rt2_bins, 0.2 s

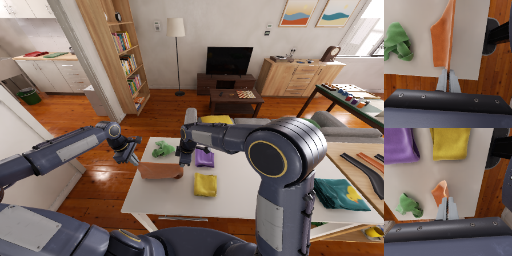R 411 73 1042, -1 21 -98, -100 -4 0, 2. L 408 305 1041, 0 -21 -98, -100 -1 0, 5. Base. Camera 57 6 1596, 75 4 -66, 5 -100 0

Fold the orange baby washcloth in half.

0 128 128 128 128 128 128 255 128 128 128 128 128 128 238 128 128 128
